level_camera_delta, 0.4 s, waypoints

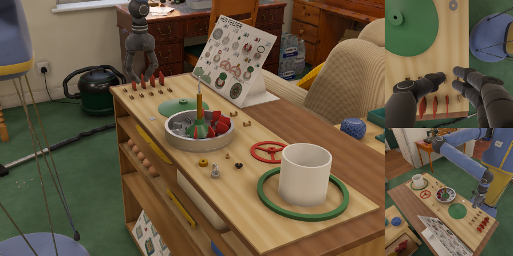R -202 595 1600, -3 100 -1, -95 -3 -32, 12, tips 0 -18 177, 15 17 178, -15 17 178. Base. Camera 706, 0 46 89, 100 1 0

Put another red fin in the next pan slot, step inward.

R453513626502484497499t500501500i500500500m500500500 B500500500
